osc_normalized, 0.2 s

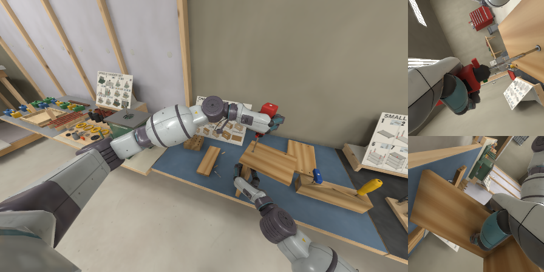R 662 -9 933, 100 1 2, -1 100 1, 12, tips 21 39 153, 33 71 155, 6 72 155. L 718 -67 1180, 72 -69 -9, 68 72 -10, 0, tips 13 -55 141, 27 -39 131, 7 -43 96. Base. Head 22 38. Camera 197 32 1448, 73 29 -62, 37 -93 0

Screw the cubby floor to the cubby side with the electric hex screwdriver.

[0.000, 0.000, 0.000, 0.000, 0.000, 0.000, 1.00, 0.000, 0.000, 0.000, 0.000, 0.000, 0.000, 0.000, 0.000, 0.000, -0.002, -0.001, 0.028, 0.000, 0.000, 0.000, 1.00, 0.000, 0.000, 0.000, 0.000, 0.000, 0.000, 0.000, 0.000, 0.000, 0.000, 0.000, 0.000, 0.000, 0.000]
